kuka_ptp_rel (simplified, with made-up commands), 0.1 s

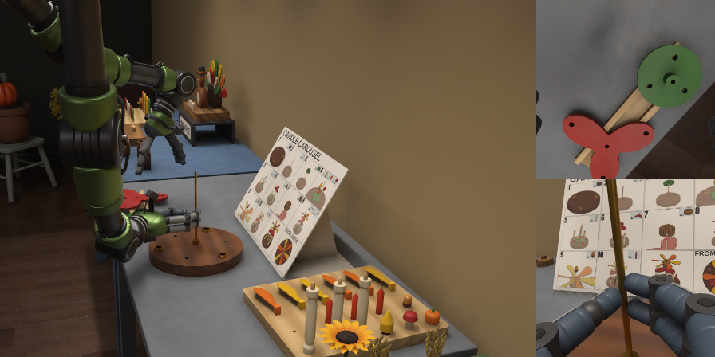R joints -45 3 38 -155 -50 -105, 494 -29 112, 97 -25 -4, -25 -97 1, 1, tips 0 -11 145, 12 7 146, -12 7 147. L joints 0 39 37 0 -116 0, 600 221 165, 0 0 -100, -100 0 0, 126, tips 0 75 145, 12 -74 147, -12 -74 147. Torso joints 816. Base. Camera -458 -1070 685, 72 61 -32, 65 -76 3

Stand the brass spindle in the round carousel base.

R: GRIP(0.0)
L: PTP_REL {A1 -0.01, A2 -0.03, A3 0.06, A4 0.00, A5 -0.03, A6 0.01}
